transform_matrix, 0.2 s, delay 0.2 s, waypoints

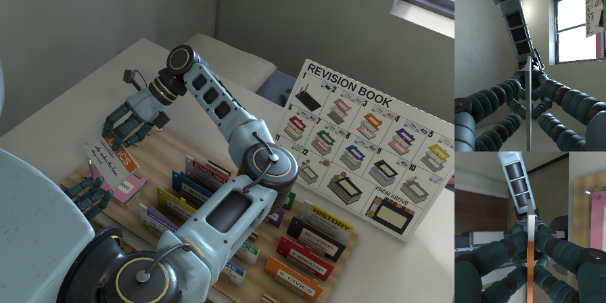R 369 58 209, -66 40 -63, 68 -3 -73, 0, tips 19 -7 130, 19 8 130, -19 7 130, -19 -8 130. L 288 47 135, 66 -41 63, 67 -4 -74, 17, tips 19 16 131, 19 -16 131, -19 -17 131, -19 16 131. Base. Camera -67 -373 897, 60 24 -77, 47 -88 9
right matrix: 0.318 0.678 -0.663 0.369 0.914 -0.034 0.404 0.058 0.252 -0.734 -0.631 0.209; gripper: 0.000; thumb: 0.019 -0.007 0.130; index: 0.019 0.008 0.130; middle: -0.019 0.007 0.130; ring: -0.019 -0.008 0.130
left matrix: -0.327 0.674 0.662 0.288 -0.911 -0.037 -0.412 0.047 -0.253 -0.738 0.626 0.135; gripper: 0.017; thumb: 0.019 0.016 0.131; index: 0.019 -0.016 0.131; middle: -0.019 -0.017 0.131; ring: -0.019 0.016 0.131
base: 0.000 0.000 0.000

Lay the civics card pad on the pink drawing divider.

right matrix: 0.318 0.681 -0.660 0.369 0.914 -0.034 0.405 0.058 0.253 -0.732 -0.633 0.209; gripper: 0.001; thumb: 0.019 0.014 0.117; index: 0.019 -0.024 0.107; middle: -0.019 -0.027 0.106; ring: -0.019 0.024 0.108
left matrix: -0.327 0.666 0.671 0.297 -0.913 -0.039 -0.407 0.042 -0.245 -0.745 0.620 0.146; gripper: 0.016; index: 0.019 -0.017 0.131
base: 0.000 0.000 -0.001
